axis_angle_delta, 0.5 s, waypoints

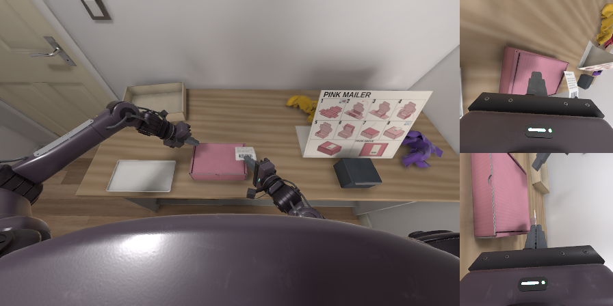R 407 -67 1003, 81 49 -32, 37 0 93, 0. L 499 147 981, 17 -58 -80, 16 -78 60, 0. Base. Head 0 60. Camera 121 0 1551, 50 0 -87, 0 -100 0

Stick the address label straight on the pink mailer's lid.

right position: 1.4 9.1 0.0; rotation: -0.12 0.16 -0.98 0.5; gripper: 0.0
left position: 0.0 0.1 0.0; gripper: 0.0
base: 0.0 0.0 0.0
